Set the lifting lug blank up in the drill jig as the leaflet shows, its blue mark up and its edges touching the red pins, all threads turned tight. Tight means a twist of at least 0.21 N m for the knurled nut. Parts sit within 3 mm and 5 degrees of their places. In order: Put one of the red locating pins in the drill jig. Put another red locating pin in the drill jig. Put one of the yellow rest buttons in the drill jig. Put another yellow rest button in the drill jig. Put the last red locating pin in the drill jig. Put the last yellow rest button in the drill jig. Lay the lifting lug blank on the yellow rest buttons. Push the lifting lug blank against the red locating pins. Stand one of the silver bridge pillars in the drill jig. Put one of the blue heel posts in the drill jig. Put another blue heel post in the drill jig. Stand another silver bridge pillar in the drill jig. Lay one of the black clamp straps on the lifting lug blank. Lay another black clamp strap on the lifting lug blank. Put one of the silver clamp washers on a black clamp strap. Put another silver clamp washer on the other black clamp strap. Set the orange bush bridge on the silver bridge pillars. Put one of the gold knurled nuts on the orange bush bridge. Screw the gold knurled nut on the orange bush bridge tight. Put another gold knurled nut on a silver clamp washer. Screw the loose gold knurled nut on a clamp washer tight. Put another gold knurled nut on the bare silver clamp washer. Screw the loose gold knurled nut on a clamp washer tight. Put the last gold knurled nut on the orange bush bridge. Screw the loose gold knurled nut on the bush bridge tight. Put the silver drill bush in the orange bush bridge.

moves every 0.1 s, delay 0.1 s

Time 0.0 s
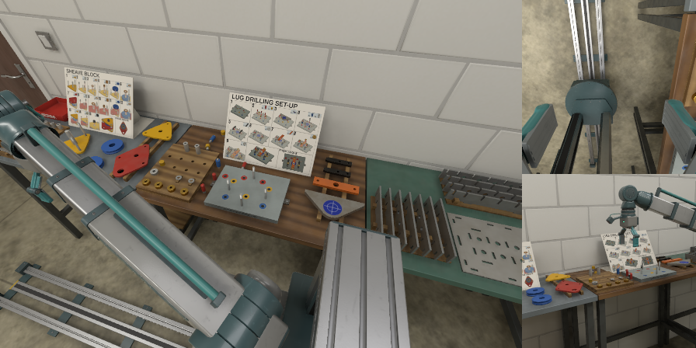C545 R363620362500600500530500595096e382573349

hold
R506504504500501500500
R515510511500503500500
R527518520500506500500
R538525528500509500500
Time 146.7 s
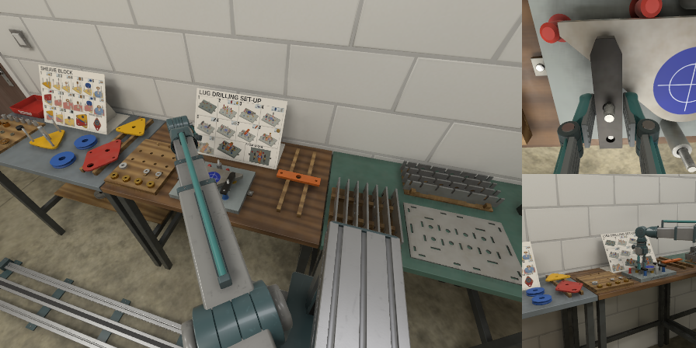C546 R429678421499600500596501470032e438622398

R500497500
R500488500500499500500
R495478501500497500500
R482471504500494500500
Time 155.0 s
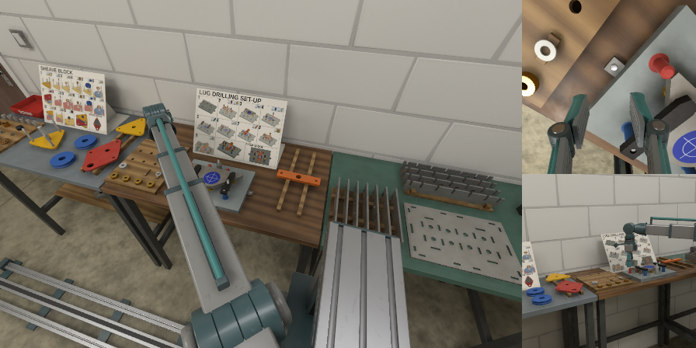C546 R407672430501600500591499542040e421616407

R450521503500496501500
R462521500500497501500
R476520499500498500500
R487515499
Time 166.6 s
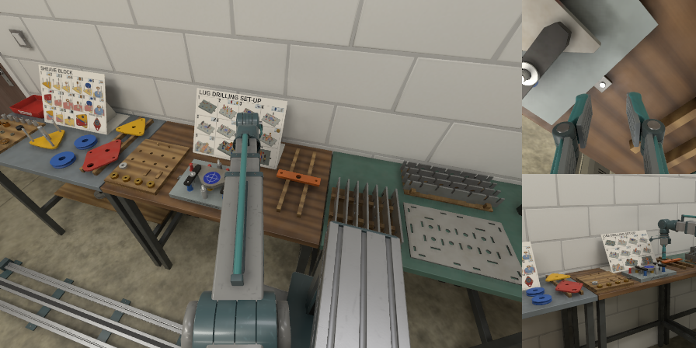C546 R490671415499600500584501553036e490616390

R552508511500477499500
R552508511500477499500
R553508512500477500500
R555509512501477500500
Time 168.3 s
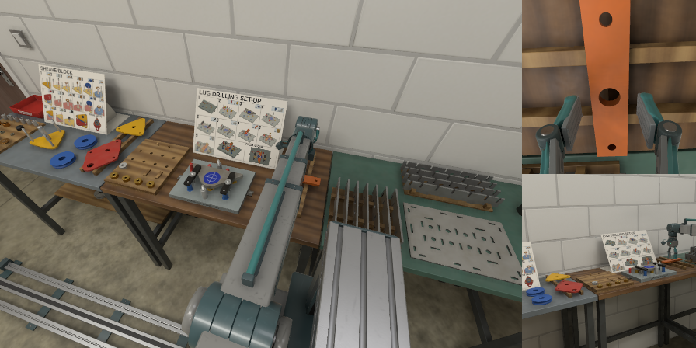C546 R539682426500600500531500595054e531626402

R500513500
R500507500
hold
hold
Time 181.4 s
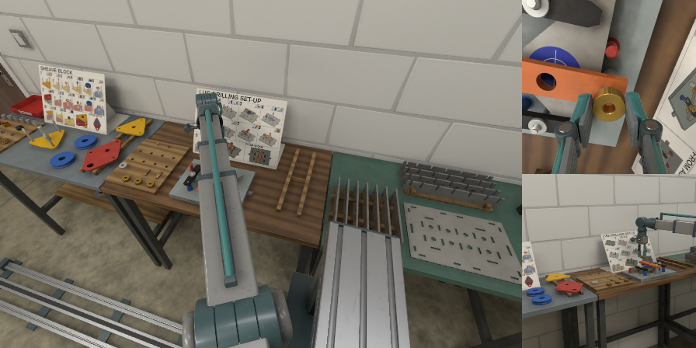C546 R453666436499600499504501600031e458611412

hold
R500502500
hold
hold
hold
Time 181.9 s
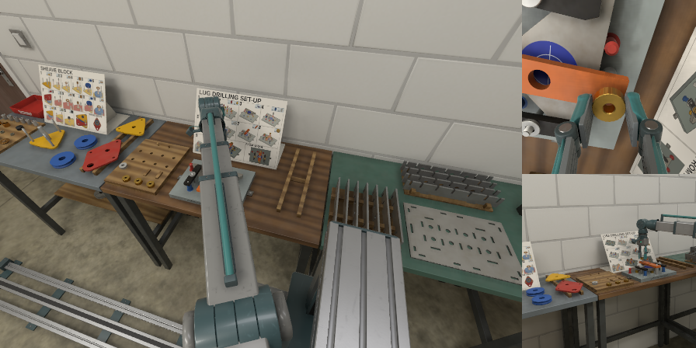C546 R454668436499600500503500600031e460614412

R500501501
R500502501
R500504501
R500506500
R500506500
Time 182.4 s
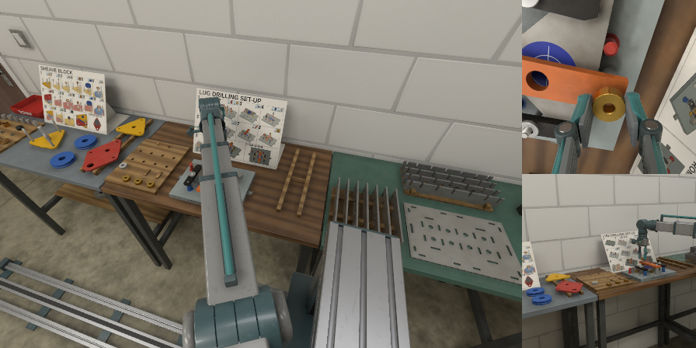C546 R454669437499600500503500600031e460615412

hold
hold
R500501500500522500500
R500501500499543500500
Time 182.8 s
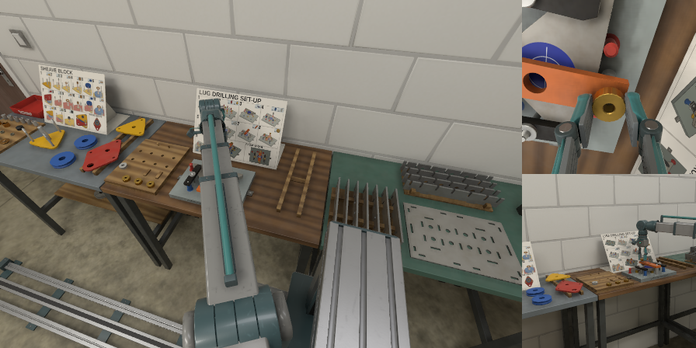C546 R454670437499600500503500600031e460616412

R500501500499559500500
R500501500499564500500
R500501501500565500500
R500501501500565500500
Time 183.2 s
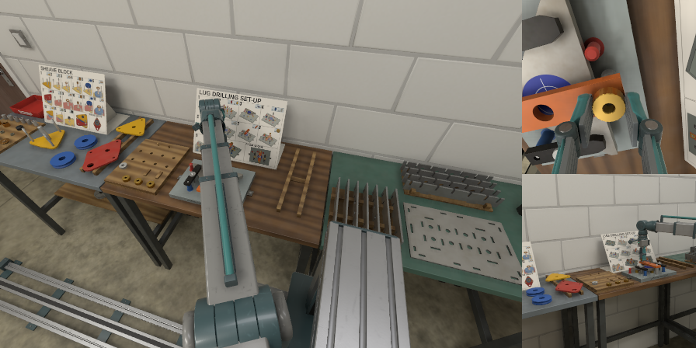C546 R454671437499600500558500582031e460616412

R500501501499565500500
R500501501499565500500
R501501501499565500500
R501501501500565500500
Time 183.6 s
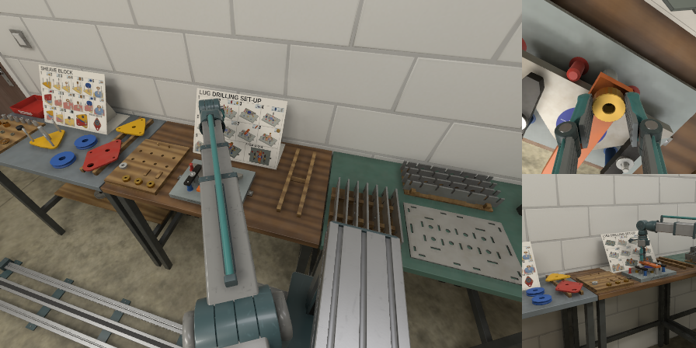C546 R454671437500600500598500517031e460616412

R501501501500565500500
R501501501500565500500
R501501501500565500500
R502501501500565500500
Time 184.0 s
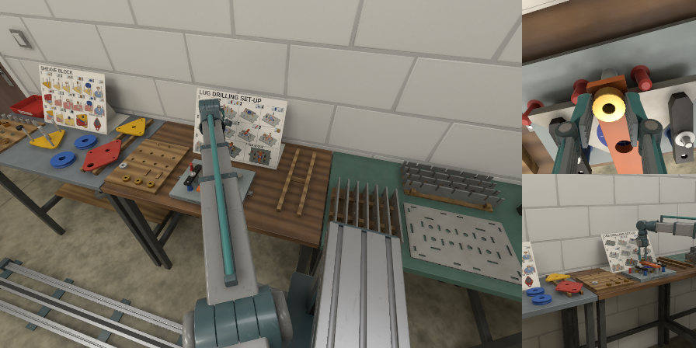C546 R454671437499600500582500443031e460616412

R502501501500565500500
R502501500500565500500
R501501500499565499500
R501501500499565499500
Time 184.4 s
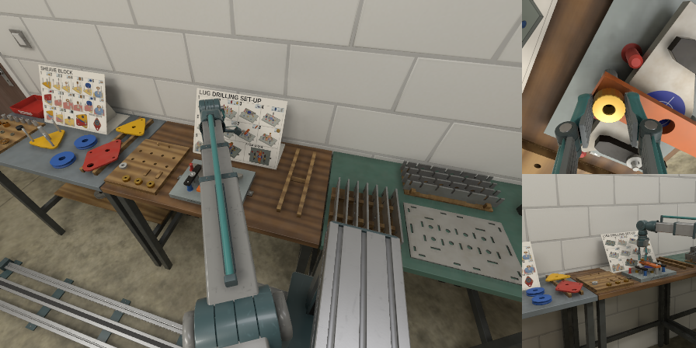C546 R454671437499600500519500402030e460616412

R501501500499565500500
R501501500500564500500
R501501500500564500500
R501501500499561500500
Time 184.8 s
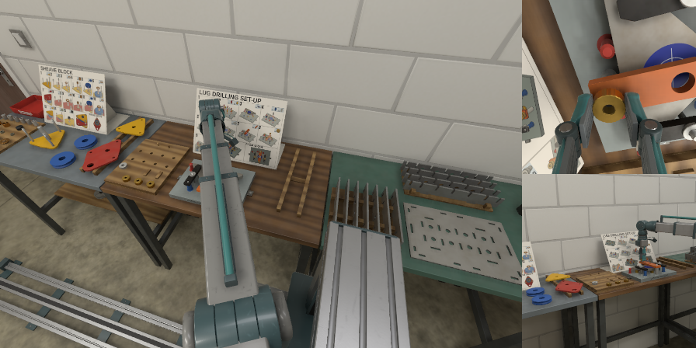C546 R454671437499600500445500417030e460616412

R501501500499544500500
hold
hold
hold
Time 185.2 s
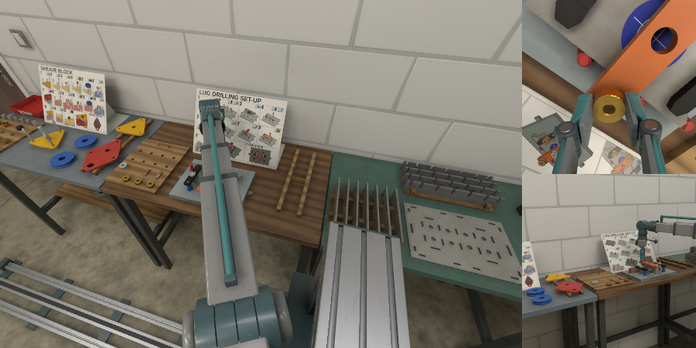C546 R454671437499600500408499460030e460616412

hold
R500500500500500500500
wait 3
R501500500500477500510
R501501500500453500506
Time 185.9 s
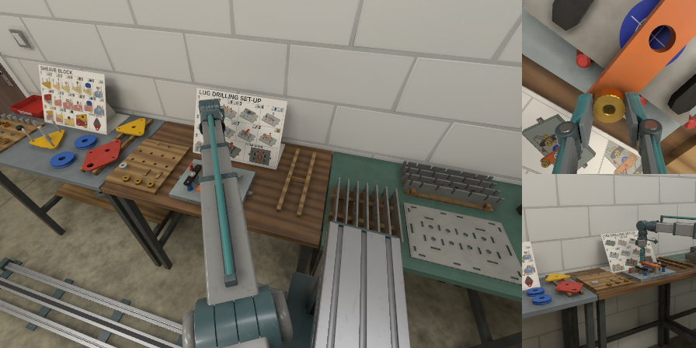C546 R454671437499600500408499460030e460616412

R501501500500436500500
R501501500500432500500
R501501500500431500500
R501501500501430500500
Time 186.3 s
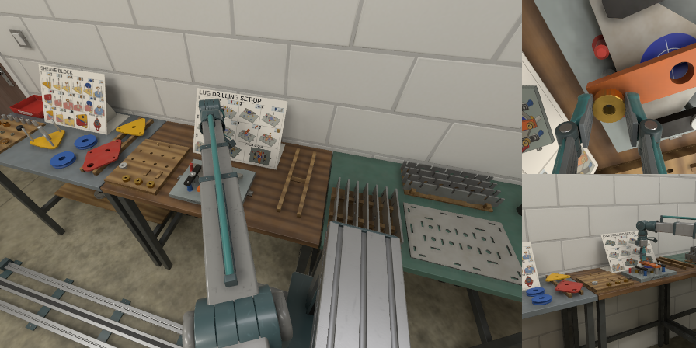C546 R454671437499600500449500414030e460616413

R500501500501430500500
R500500500501430500500
R500500500500430500500
R500500500500430500500
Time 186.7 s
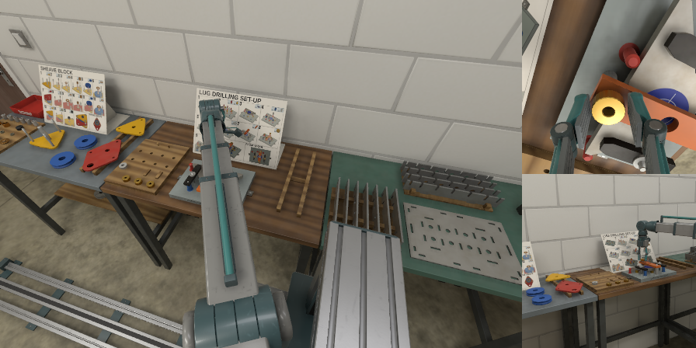C546 R454671437499600500530500405036e460616412

R500500500500431500500
R499500500500431500500
R500500500500431500500
R500500500500430500500
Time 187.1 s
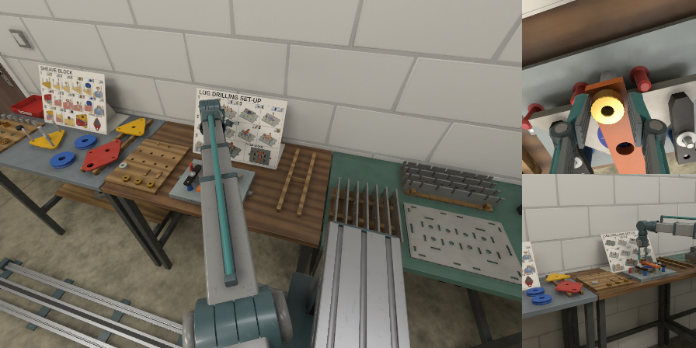C546 R454671437499600500595500468036e460616412

R500500500501430500500
R500500500501430500500
R500500500500430500500
R500500500500431500500
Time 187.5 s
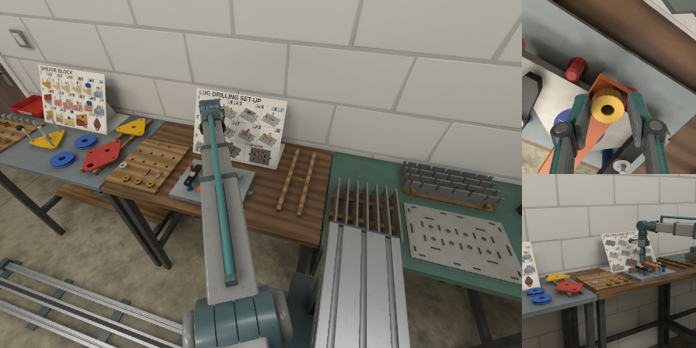C546 R454671437499600500592500539036e460616412

R500500500500431500500
R500500500500431500500
R500500500501430500500
R500500500501430500500
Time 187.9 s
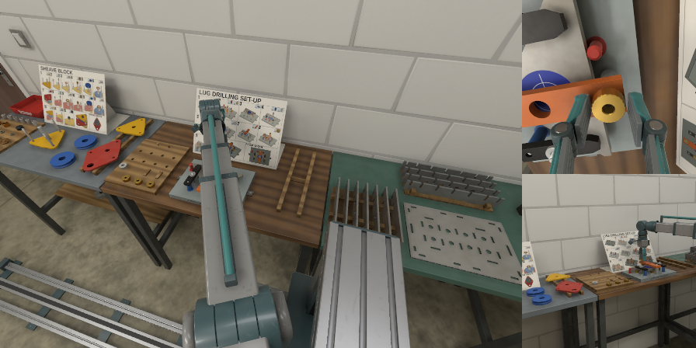C546 R454671437500600500533500594036e460616412

R500500500501430500500
R500500500500430500500
R500500500500430500500
R500500500500431500500
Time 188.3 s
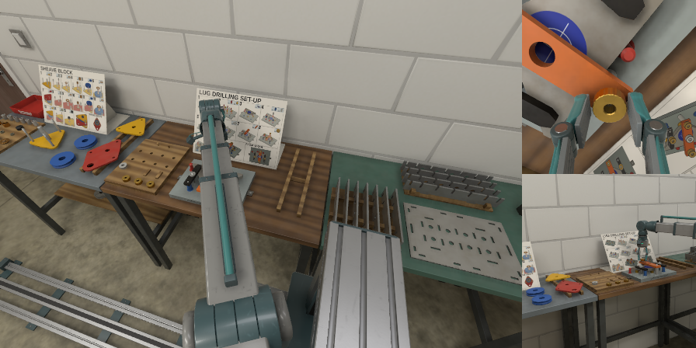C546 R454671437500600500452500588036e460616412

R500500500500431500500
R500500500500438500487
R500500500500476500500
R500500500500521500500
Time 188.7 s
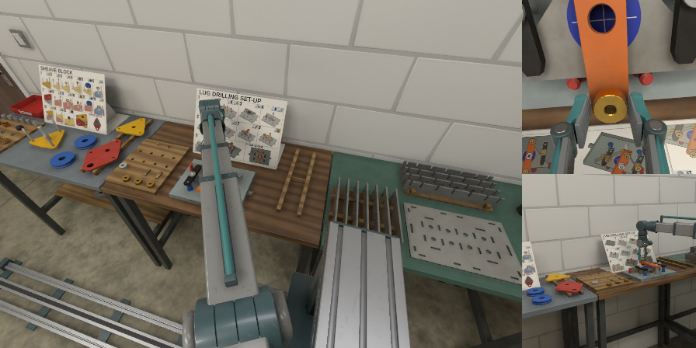C546 R454671437500600500403500525036e460616413

R500500500500554500500
R501500500500567500500
R501500500500569500500
R501500500500570500500
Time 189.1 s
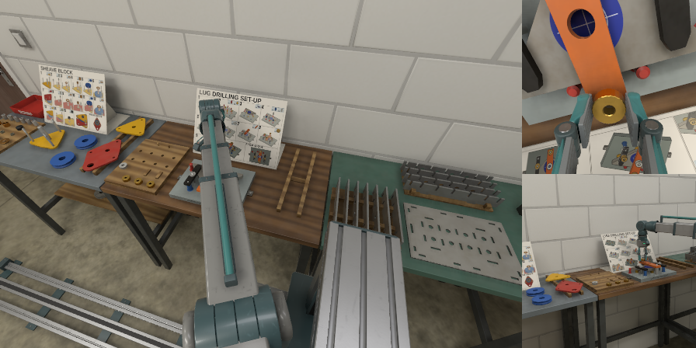C546 R454671437499600500421499561031e460616412

R501500500499570500490
R501500500499570500500
R501500500499570499500
R501500500499571499500
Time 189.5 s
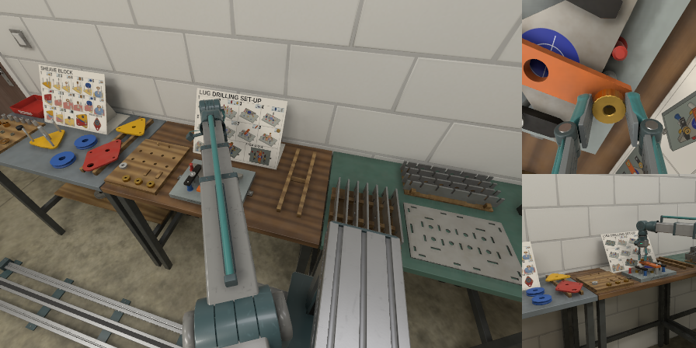C546 R454671437499600500492500600031e460616412

R501500500499571499500
R501500500499571500500
R501500500499570500500
R501500500499570500500
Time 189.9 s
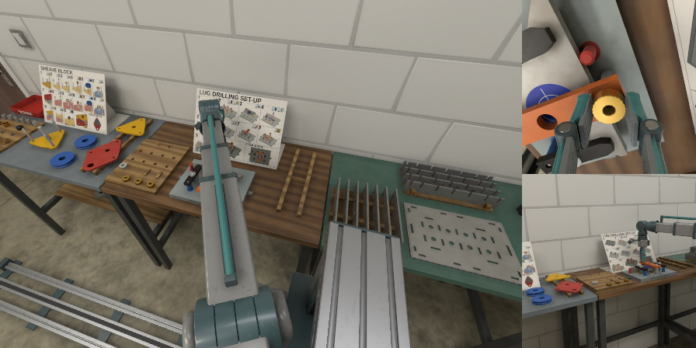C546 R454671437500600500569500573031e459616412

R501500500499570500500
R501500500500570500500
R501500500500570500500
R501500500500570500500
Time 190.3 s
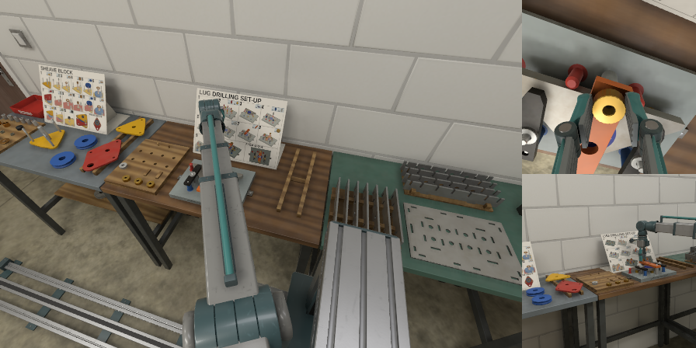C546 R454671437500600500600500498031e459616412

R501500500500571500500
R501500500500570500500
R501500500500570500500
R501500500500570500500
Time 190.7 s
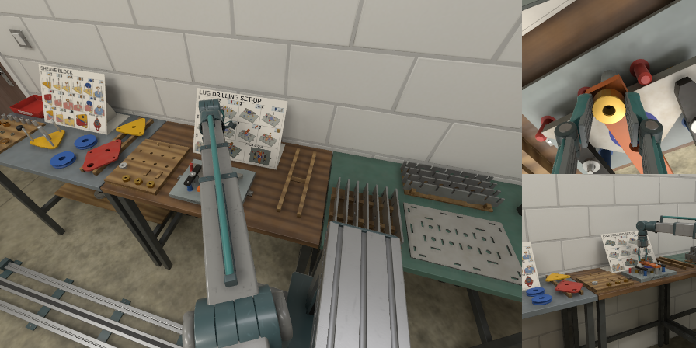C546 R454671437500600500557500418031e459616412

R501500500500570500500
R501500500500570500500
R501500500500570500500
R501500500500570500500
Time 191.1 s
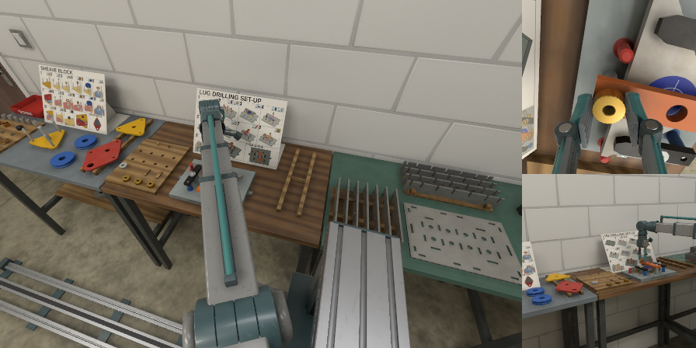C546 R454671437500600500488500401031e459616412

R501500500499570500500
R501500500499567500500
R501500500500547500500
R501500500500525500500
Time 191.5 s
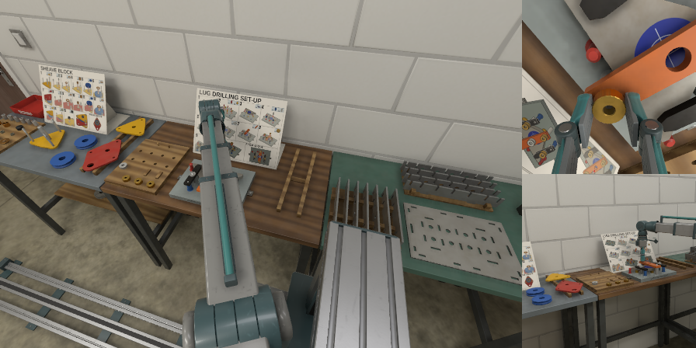C546 R454671437500600500419500442031e459616412

hold
hold
hold
R501500500500477500510
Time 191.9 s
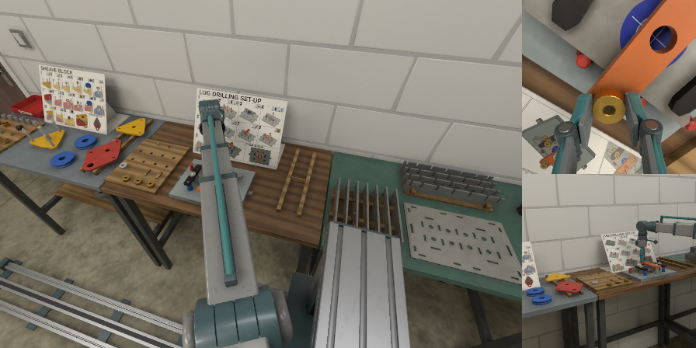C546 R454671437500600500408500461031e459616412

R501500500500454500506
R501500500500436500500
R500500500500431500500
R500500500500430500500
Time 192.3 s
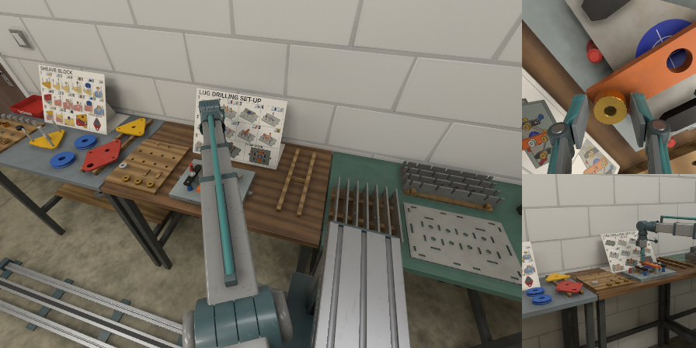C546 R454671437500600500432500426038e460616412

R500500500500430500500
R500500500500431500500
R500500500500431500500
R500500500500430500500
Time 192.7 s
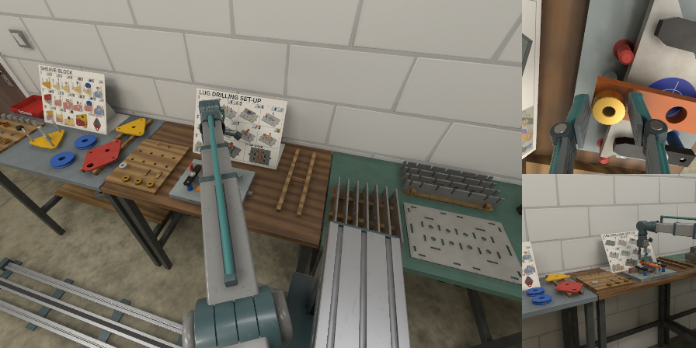C546 R454671437500600500509500400037e460616412

R500500500500430500500
R500500500500430500500
R500500500500431501500
R500500500500431501500
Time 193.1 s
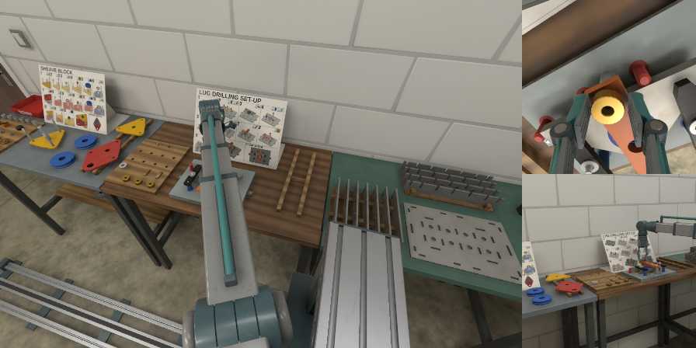C546 R454671437500600500586500449037e460616412

R500500500500431500500
R500500500501430500500
R500500500501430500500
R500500500500430500500
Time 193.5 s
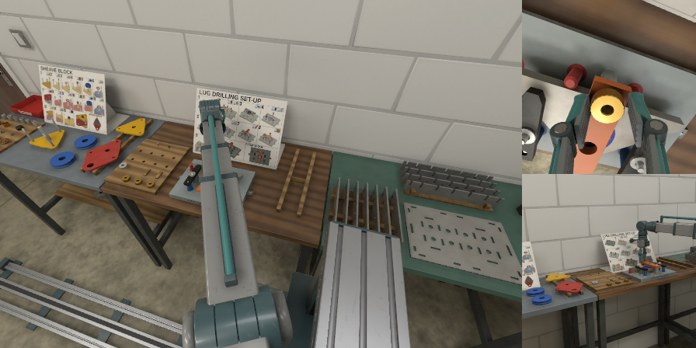C546 R454671437500600500598500519037e460616412

R500500500500430500500
R500500500500430500500
R500500500501431500500
R500500500501431500500
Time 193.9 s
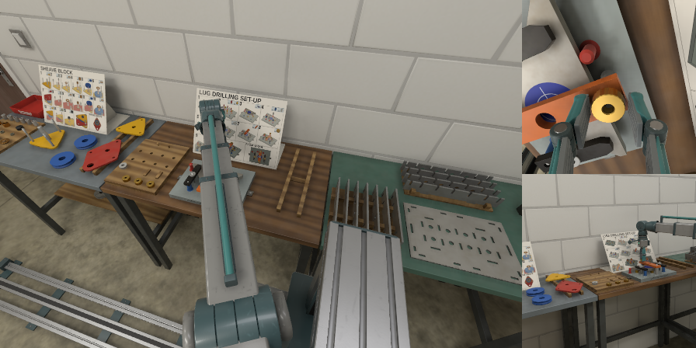C546 R454671437499600500551501586037e460616412

R500500500501431500500
R499500500500430500500
R500500500500430500500
R500500500500430500500
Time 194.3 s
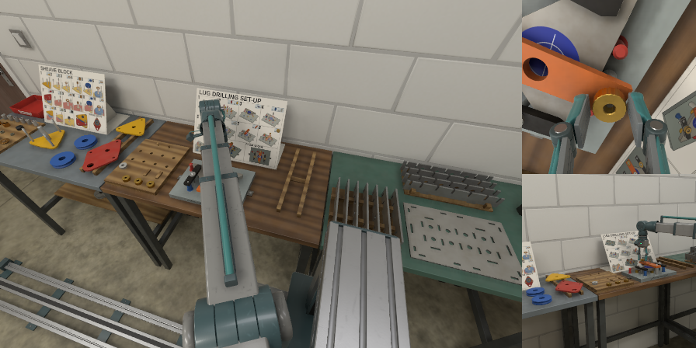C546 R454671437499600500471500596037e460616412

R500500500500430500500
R500500500501430500500
R500500500501438500486
R500500500500477500500
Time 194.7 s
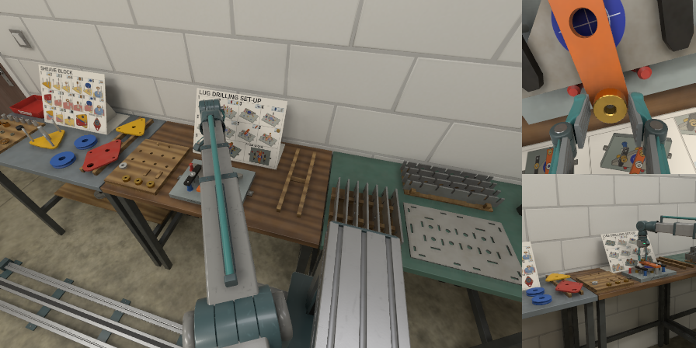C546 R454671437500600500409500542037e460616412

R500500500500521500500
R500500500500554500500
R501500500500566500500
R501500500499570500500
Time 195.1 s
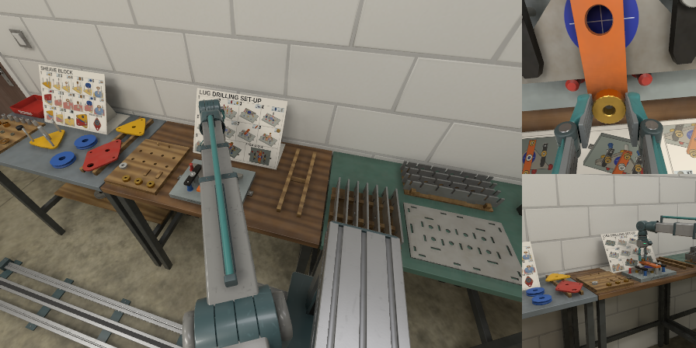C546 R454671437499600500410499544031e460616412

R501500500499570500500
R501500500499570500490
R501500500500570499500
R501500500499571499500
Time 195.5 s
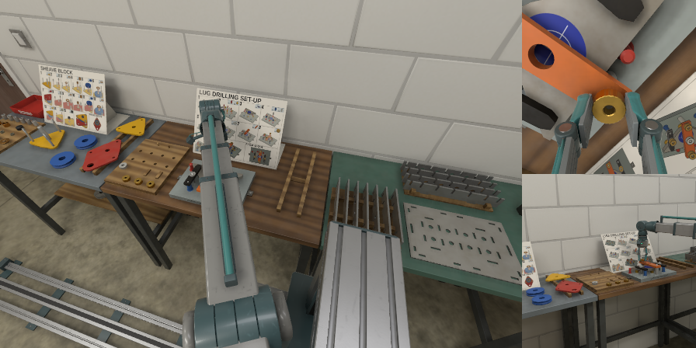C546 R454671437499600500471500596031e460616412

R501500500499571499500
R501500500499570500500
R501500500500570500500
R501500500500570500500
